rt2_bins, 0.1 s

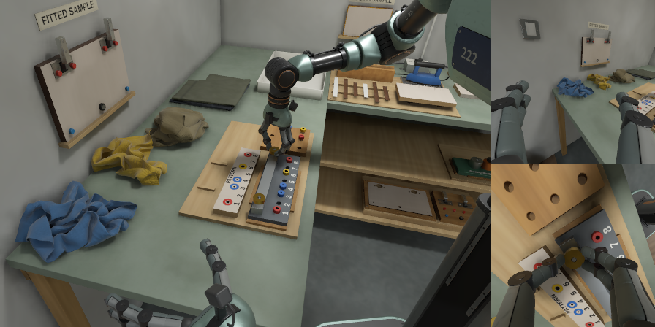R 333 -429 72, 0 0 -100, -66 75 0, 23, tips 0 -20 145, 12 20 146, -12 19 146. L 593 103 229, 63 -77 -7, -77 -63 -5, 126, tips 0 75 145, 12 -74 147, -12 -74 147. Base. Camera 525 388 635, -10 -79 -60, -99 11 3

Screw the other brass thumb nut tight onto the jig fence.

0 128 128 129 128 128 86 238 128 128 128 128 128 128 128 128 128 128 128 128 128 128 128 0 128 128 128 128 128 128 128 128 128 128 128 128
